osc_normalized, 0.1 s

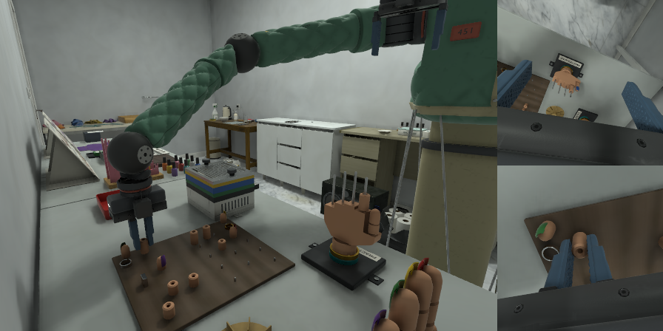R 926 -507 843, 0 0 -100, -98 18 0, 18. L 441 -134 1262, 0 0 -100, 0 100 0, 110. Base. Camera 1161 32 1167, -72 -64 -27, -66 75 -2

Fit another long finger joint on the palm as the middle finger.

[-0.047, 0.060, 0.084, 0.000, 0.000, 0.000, 1.00, 0.000, 0.000, 0.000, 0.000, 0.000, 0.000, -1.00, 0.000, 0.000, 0.000]
